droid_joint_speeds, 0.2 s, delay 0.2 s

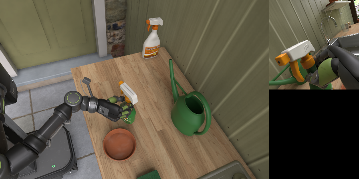R joints 158 87 22 128 14 62 -22, 559 -289 1109, 91 24 -34, 30 -95 12, 23, tips 17 25 113, 25 65 113, 6 65 115, -11 68 111, -28 61 99. Torso joints 772. Camera 383 -645 1765, 28 51 -81, 92 -38 8

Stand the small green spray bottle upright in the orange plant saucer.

[-0.70, 0.95, 1.01, 0.08, 0.58, -0.68, -1.19, 0.90, 0.001, 0.020, -0.010, -0.001, -0.009, -0.002, 0.002, -0.009, -0.005, 0.000, 0.000, 0.000, 0.000, 0.000, 0.000, -0.002]
